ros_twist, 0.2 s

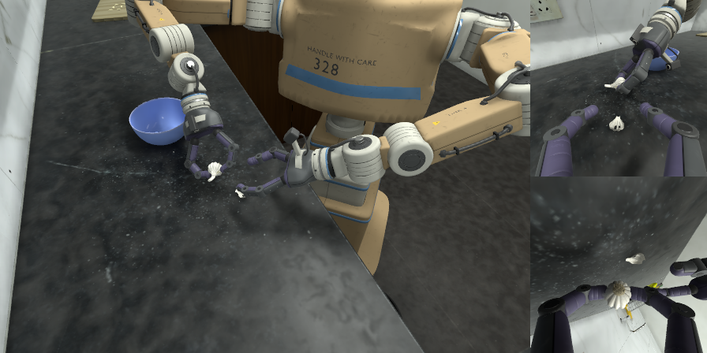R 496 -190 886, 55 54 -64, -30 84 45, 23, tips 0 -21 130, 0 18 130. L 481 -123 905, 14 -91 -38, -99 -15 -1, 60, tips 0 39 146, 0 -38 146. Camera 900 97 1401, -63 -27 -73, -38 92 -2

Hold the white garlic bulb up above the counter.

right_twist: {linear: {x: -0.016, y: -0.005, z: 0.006}, angular: {x: 0.16, y: -0.11, z: 0.07}}
right_gripper: {position: 0.008}
right_thumb: {thumb_x: 0.000, thumb_y: 0.000, thumb_z: 0.000}
right_index: {index_x: 0.000, index_y: 0.000, index_z: 0.000}
left_twist: {linear: {x: 0.016, y: -0.073, z: -0.035}, angular: {x: 0.00, y: 0.00, z: 0.00}}
left_gripper: {position: 0.060}
left_thumb: {thumb_x: 0.000, thumb_y: 0.000, thumb_z: 0.000}
left_index: {index_x: 0.000, index_y: 0.000, index_z: 0.000}
